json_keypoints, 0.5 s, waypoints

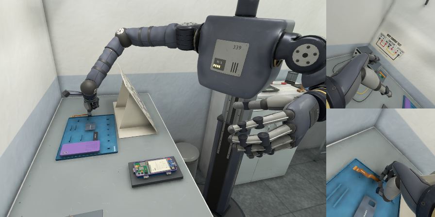R 385 -599 30, 0 0 -100, -45 -89 0, 0, tips 17 35 106, 19 54 108, 7 43 69, -10 41 61, -22 40 55. L 471 201 385, 35 -88 -32, -93 -37 -1, 96, tips 15 12 123, 21 -106 124, 4 -106 125, -13 -107 122, -28 -104 102. Base. Camera 805 311 555, -67 -60 -45, -69 73 5
{"right": {"points": [384.9, -599.3, 150.3, 389.6, -590.4, 30.3, 380.6, -608.3, 30.3], "thumb": [17.3, 35.5, 106.4], "index": [18.8, 53.7, 107.9], "middle": [6.8, 43.3, 68.7], "ring": [-9.9, 41.1, 60.8], "little": [-21.7, 40.5, 55.4]}, "left": {"points": [428.5, 306.4, 423.9, 417.1, 179.6, 384.4, 524.8, 222.6, 385.6], "thumb": [15.1, 12.0, 123.1], "index": [21.1, -105.6, 124.2], "middle": [4.0, -106.2, 125.3], "ring": [-12.6, -106.9, 121.5], "little": [-28.1, -104.4, 102.2]}, "base": [0.0, 0.0, 0.000]}

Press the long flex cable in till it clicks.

{"right": {"points": [400.5, -560.9, 187.8, 405.1, -552.0, 67.9, 396.1, -569.8, 67.8], "thumb": [17.5, 37.4, 105.7], "index": [19.0, 52.0, 107.0], "middle": [6.7, 43.2, 69.3], "ring": [-10.0, 41.1, 60.8], "little": [-21.4, 40.5, 55.4]}, "left": {"points": [428.5, 306.7, 423.8, 417.1, 179.9, 384.4, 524.8, 222.8, 385.6]}}
